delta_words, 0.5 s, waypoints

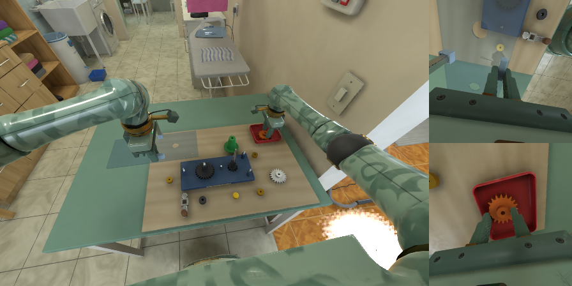R 246 548 514, 0 100 7, -15 -7 99, 38. L -186 409 280, 0 100 -1, 15 -1 -99, 11. Base. Head -10 51. Camera 602, 0 78 63, 100 0 0

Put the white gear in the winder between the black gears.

R right 13 up 8 near 196 tipnear 3 L up 1 tipaway 0 close 11 B500500500 E500500
